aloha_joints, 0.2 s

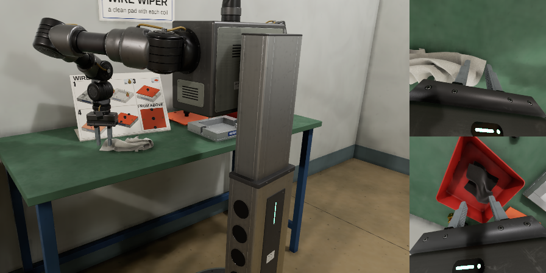R joints 110 63 -122 67 -81 13 53, 491 -635 153, 0 0 -100, -63 78 0, 50. L joints 97 29 -123 106 -60 -2 117, 490 231 33, -1 0 -100, 75 66 0, 34. Torso joints 788. Base. Camera -686 864 481, 66 -68 -31, -71 -70 2
[1.689, 0.498, -2.146, 1.844, -1.045, -0.028, 2.034, 0.31, 1.922, 1.100, -2.123, 1.162, -1.415, 0.234, 0.929, 0.46, 0.788, 0.000, 0.000, 0.000]

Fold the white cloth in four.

[1.648, 0.491, -2.152, 1.818, -1.026, -0.058, 2.016, 0.31, 1.923, 1.102, -2.123, 1.163, -1.415, 0.233, 0.929, 0.46, 0.787, 0.000, 0.000, 0.000]
